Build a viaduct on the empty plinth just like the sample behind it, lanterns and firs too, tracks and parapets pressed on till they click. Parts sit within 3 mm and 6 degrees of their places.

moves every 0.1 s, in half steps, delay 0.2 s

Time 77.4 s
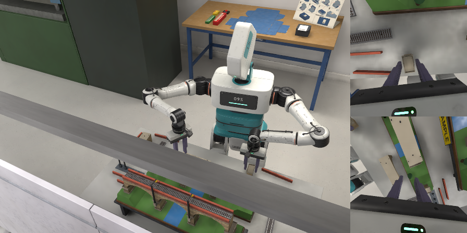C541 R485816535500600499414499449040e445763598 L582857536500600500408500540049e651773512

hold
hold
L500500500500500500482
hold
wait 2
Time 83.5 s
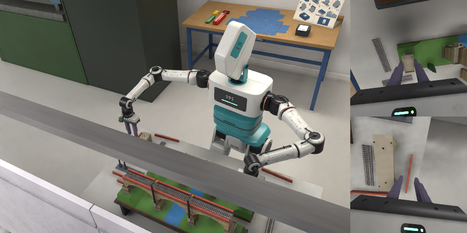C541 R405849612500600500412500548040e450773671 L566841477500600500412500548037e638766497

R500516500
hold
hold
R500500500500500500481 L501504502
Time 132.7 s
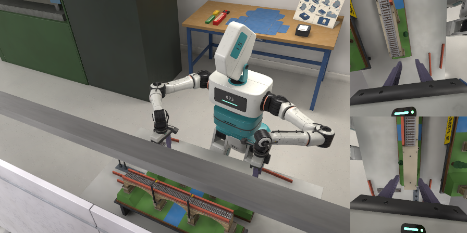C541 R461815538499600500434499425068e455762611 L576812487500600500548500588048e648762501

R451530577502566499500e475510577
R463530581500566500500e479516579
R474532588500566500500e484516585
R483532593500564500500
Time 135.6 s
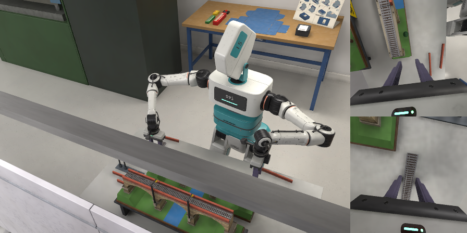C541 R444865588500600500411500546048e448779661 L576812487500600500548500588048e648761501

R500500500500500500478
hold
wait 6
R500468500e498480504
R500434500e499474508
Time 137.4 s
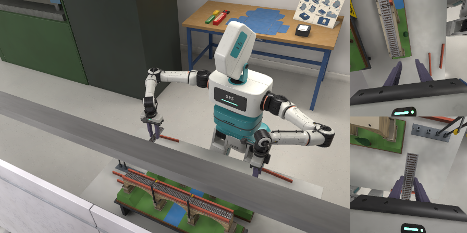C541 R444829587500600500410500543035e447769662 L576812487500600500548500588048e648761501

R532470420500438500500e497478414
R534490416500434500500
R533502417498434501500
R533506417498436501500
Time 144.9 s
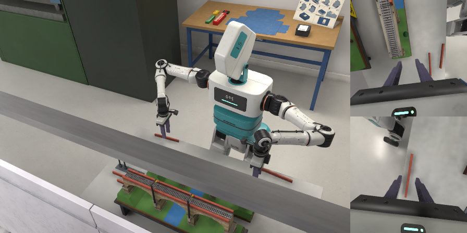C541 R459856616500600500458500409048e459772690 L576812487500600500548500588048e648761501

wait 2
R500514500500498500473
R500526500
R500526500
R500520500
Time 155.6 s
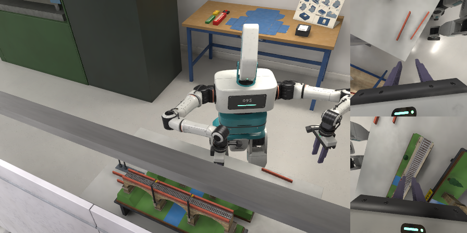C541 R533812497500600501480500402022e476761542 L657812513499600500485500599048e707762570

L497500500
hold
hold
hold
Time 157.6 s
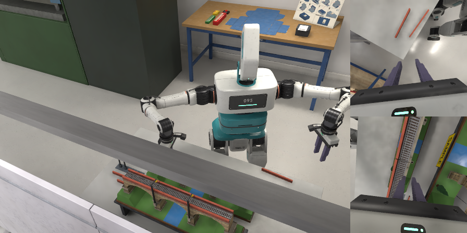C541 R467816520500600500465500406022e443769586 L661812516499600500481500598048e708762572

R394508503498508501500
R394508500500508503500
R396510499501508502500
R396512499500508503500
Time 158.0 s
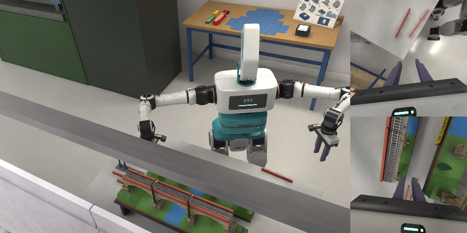C541 R444818521501600500460500408022e442769593 L661812516500600500481500598048e708762572

R400520498498508501500
R409530499498508501500
R422546499500506503500
R438558497500504503500
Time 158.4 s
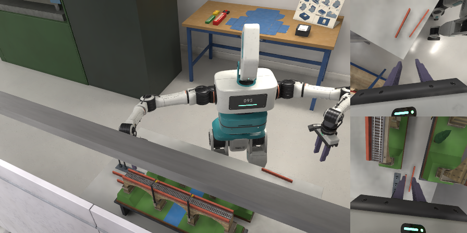C541 R421822521502600500454501411022e442770592 L661812516500600500481500598048e707762572

R455566497500504503500e502502489
R473572498
R488574497
R493572498
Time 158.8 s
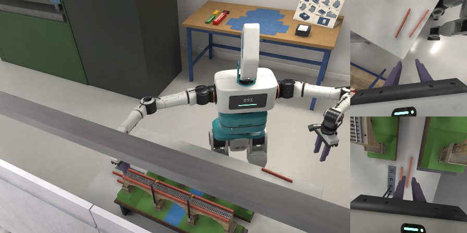C541 R409833522501600501451501413022e443771588 L661812516500600500481500598048e708761572

R497568500
R502562499
R502548499
R500534500
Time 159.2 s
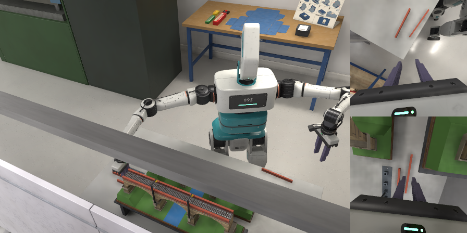C541 R408851521500600501451501413022e443773587 L661812516500600500481500598048e708761572

R500518500
hold
R500500500
hold
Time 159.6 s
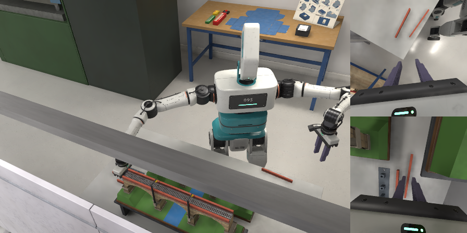C541 R408857521500600500451500413022e443775586 L661812516500600500481500598048e708761572

R500502500
R500514503
R500526503
R501526502498502501500
R501518502
R500508500
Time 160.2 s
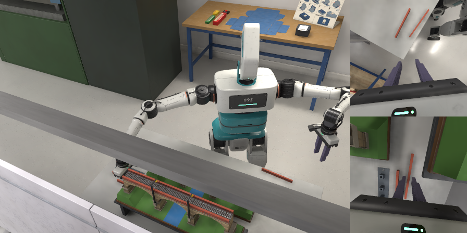C541 R408860522500600500451500413022e444776585 L661812516500600500481500598048e708761572

R500504500
hold
hold
R500500500500500500479
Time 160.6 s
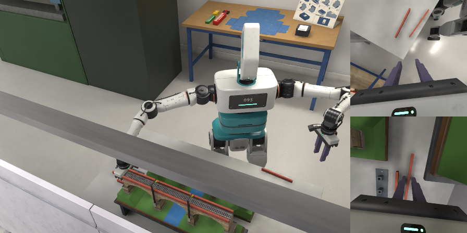C541 R408862522500600500450499413022e443776586 L661812516500600500481500598048e708761572

hold
hold
hold
hold
hold
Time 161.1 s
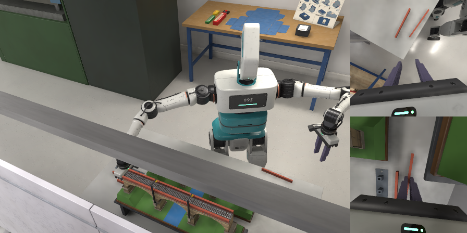C541 R408863522500600500450499413008e443776586 L661812516500600500481500598048e708761572

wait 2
R500468500
R500434500
R500410500
R502400499
R504396499502498499500
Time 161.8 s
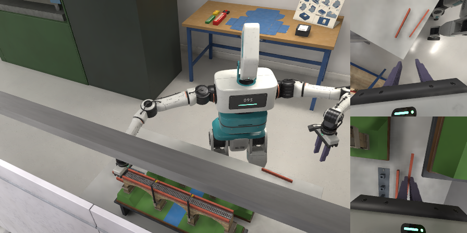C541 R408855522499600499450499413008e443774587 L661812516500600500481500598048e708761572

R513398498
R534404495502496499500
R554414492500494500500
R573432487500492500500
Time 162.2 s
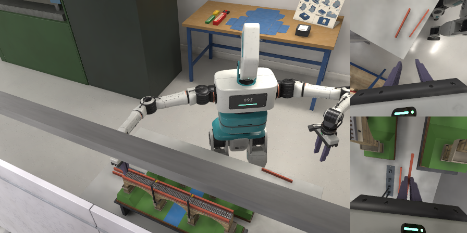C541 R409833521500600499451499413008e442771589 L661812516500600500481500598048e708761572

R589452485502492499500
R599470482502490499500
R604482481502488499500
R602488483502490496500
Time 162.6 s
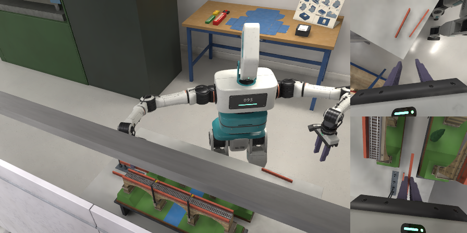C541 R424817519499600499456499410008e442769590 L661812516500600500481500598048e708761572

R599490482502490496500
R588492483500490497500
R573494487502492499500e505494481 Le500502500
R554494492
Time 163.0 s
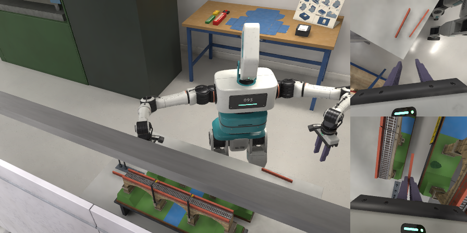C541 R446814515500600500463500407008e443769586 L661812516500600500481500598048e708761572

R535494493499496498500
R518498497
hold
hold
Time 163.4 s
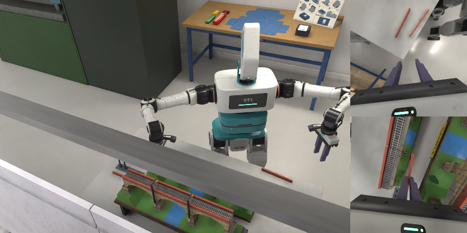C541 R459812513500600500467500406008e444768583 L661813516500600500481500598048e708761572

hold
B500500495
B500500480
R498502501 L497500500 B500500463
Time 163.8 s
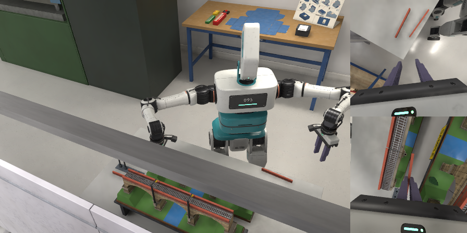C541 R459812513500600500468500405008e444768582 L661812516500600500481500598048e708761572

R497502502 B500500452
B500500451
L500500500 B500500461
L502500499 B500500479
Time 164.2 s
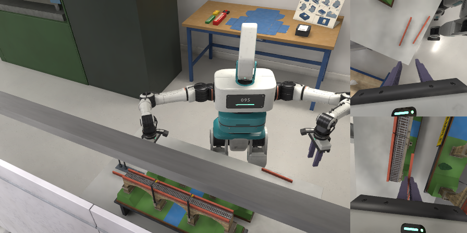C541 R447813527500600500457500410008e441768596 L648812507500600500493500600048e702761560

hold
R503498498 L503500500
hold
hold
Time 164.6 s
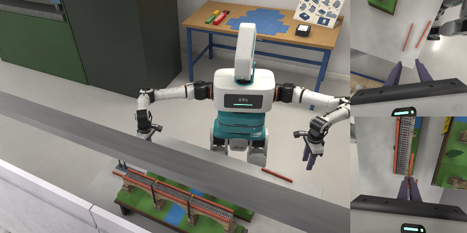C541 R443812535500600500452500412008e440768607 L641812503500600500498500600048e697761550

L500500500
hold
hold
R524504492
R548510481
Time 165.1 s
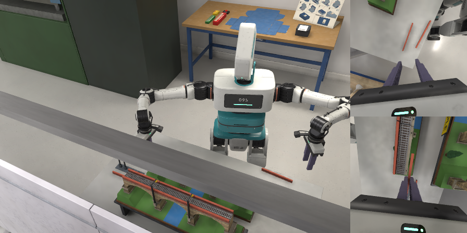C541 R443812535500600500452500412008e440768606 L642812503500600500498500600048e698761551

R565514476
R571516474500500497500
R563518477
R551518481
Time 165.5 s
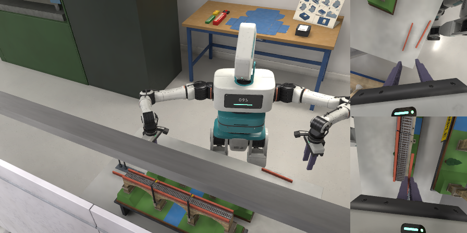C541 R452814531500600500452500412008e440769602 L642812503500600500498500600048e698761551

R535518486
R521516491
R510510497
hold
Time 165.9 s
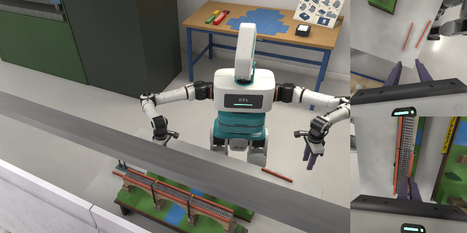C541 R462818527501600500452500412008e442770596 L642812503500600500498500600048e698761551

R500500500
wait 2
R500502500
R500506500500498500500
R498508501
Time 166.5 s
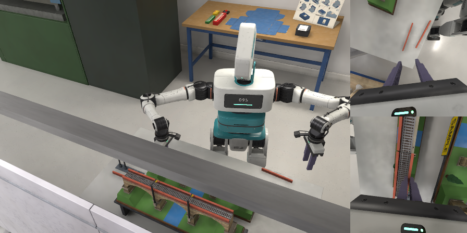C541 R464820526501600500452500412008e442770596 L642812503500600500498500600048e698761551

R498510501
R500510500
R500510500
R500506500
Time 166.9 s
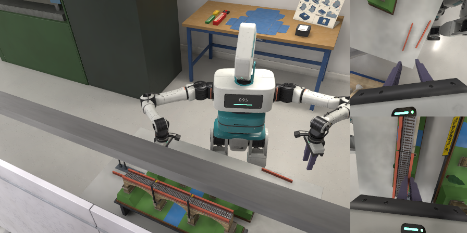C541 R464821527501600500453500412008e442771596 L642812503500600500498500600048e698761551

hold
hold
R500510500
R500518500
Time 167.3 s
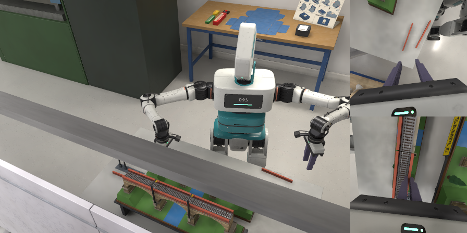C541 R464822526501600500453500412008e442771596 L642812503500600500498500600048e698761551

hold
hold
hold
R501508502
R501502502
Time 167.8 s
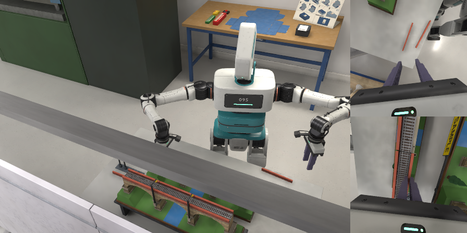C541 R464823526500600500453500412008e442771596 L642813503500600500498500600048e698761551

R500498500
R500496500
hold
hold
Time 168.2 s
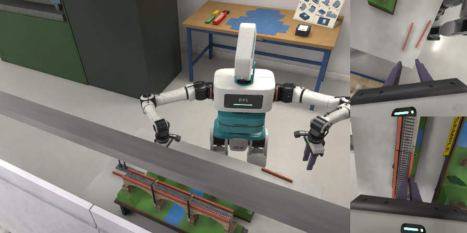C541 R464823526501600500453500412008e442771596 L642813503500600500498500600048e698761551

hold
R500500500500500500514
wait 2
R501500502
hold
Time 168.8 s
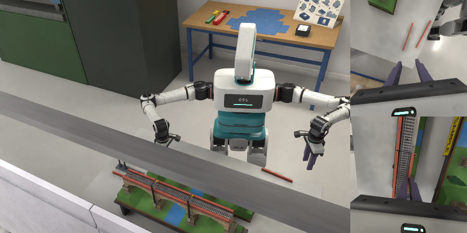C541 R464822526501600500453500412008e442771597 L642812503500600500498500600048e698761551

hold
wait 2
R497474500500502500500 L488520511500508500500
R492450499500510500500 L475542527500518500500
R476448495500530500500 L465558537500526500500
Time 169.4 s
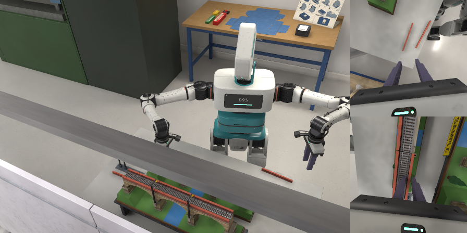C541 R464822527501600500453500412022e442771597 L642812503500600500498500600048e698761551

R458460491502552499500 L460568540500528500500
R449482489503564500500 L457572543500530500500
R449502489501566502500 L457572545500532500500
R450514490500566503500e499496506 L458572544500532500500
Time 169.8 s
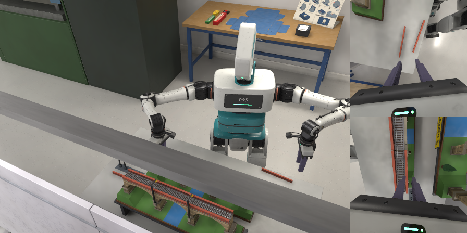C541 R459812526502600500434501425022e442769595 L635824510500600500516500599048e698765550

R448520492500566503500 L458570544501530502500
R448524492500566500500 L459568541501528502500
R448528492500566500500 L463566538500526500500e481522479
R449528496501564502500 L470558530498522501500e485516484
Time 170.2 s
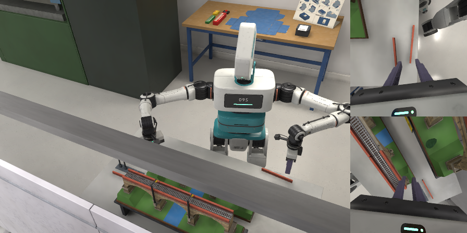C541 R448814523501600500406501467022e442768595 L625840520500600500539500592048e695770547

R452528499500564503500 L477548525500516503500
R450526500500566503500 L485536516501510502500
R451526505500566500500 L492526509500506500500
R452528506498566501500 L495514504500504500500
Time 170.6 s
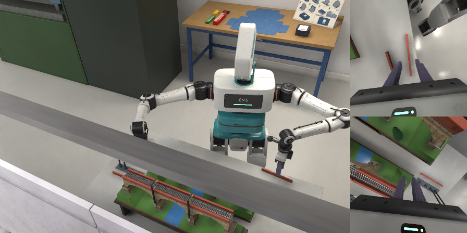C541 R438820522501600501401501510022e442770595 L619852527500600500553500585048e691775543

R452526509500566503500
R452526513501566502500
R454526515500564500500
R453526518498564501500
